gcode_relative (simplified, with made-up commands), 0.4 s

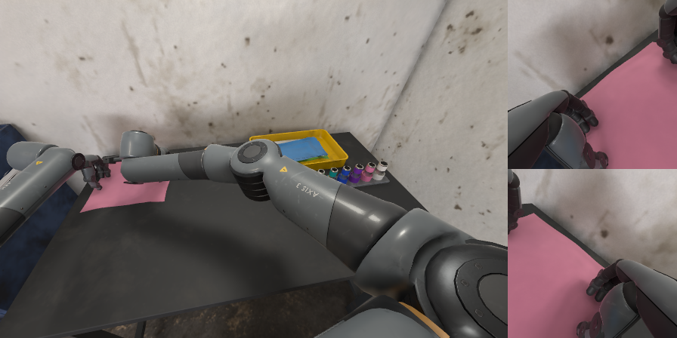R 735 80 817, 2 1 -100, 97 -23 2, 42, tips 16 16 124, 26 74 125, 6 75 125, -15 75 121. L 775 273 817, 2 -1 -100, -98 21 -2, 41, tips 17 -17 124, 26 -74 125, 6 -74 125, -15 -75 121. Base. Camera 124 -32 1311, 68 -28 -68, -38 -92 0

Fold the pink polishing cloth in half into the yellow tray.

T1 G91 G1 X-0.2 Y-1.1 Z-0.5 A0.0 B-0.4 C-0.3 S28.0
T1 M100 (thumb) 0.6 1.7 0.1
T1 M100 (index) -0.7 -8.7 0.1
T1 M100 (middle) 0.0 -8.2 0.2
T1 M100 (ring) 0.6 -5.8 0.0
T2 G91 G1 X0.8 Y-0.4 Z0.0 A0.0 B0.0 C0.0 S19.9
T2 M100 (thumb) -0.3 1.6 0.1
T2 M100 (index) -1.7 8.7 0.1
T2 M100 (middle) 0.0 7.5 0.1
T2 M100 (ring) 0.6 6.9 0.0
